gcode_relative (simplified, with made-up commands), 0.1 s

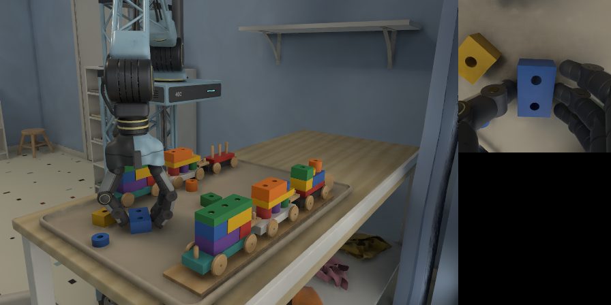R 560 -605 35, 1 1 -100, 60 80 1, 40, tips 0 -32 175, 30 37 178, 0 31 178, -30 38 178. Base. Camera 1096 -1063 357, -54 80 -26, 82 57 2

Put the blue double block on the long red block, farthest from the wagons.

G91 G1 X0.0 Y0.0 Z0.0 A0.0 B0.0 C0.0 S23.0
M100 (thumb) 0.0 1.1 0.4
M100 (middle) 0.0 -3.8 -0.7
